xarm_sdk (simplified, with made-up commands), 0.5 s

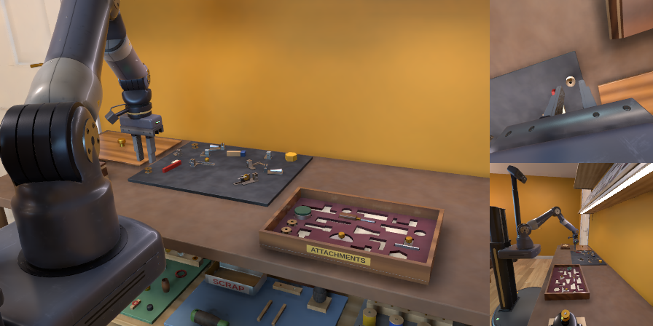R 572 268 54, 0 0 -100, 2 100 0, 31. Base. Camera -373 -537 515, 82 43 -38, 44 -89 -6
arm.set_servo_cartesian([572.2, 268.1, 54.1, 179.9, 0.2, 178.8])
arm.set_gripper_position(239)
base.move(0.0, 0.0, 0.0)

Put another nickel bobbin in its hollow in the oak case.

arm.set_servo_cartesian([571.5, 266.2, 46.5, 179.9, 0.2, 178.8])
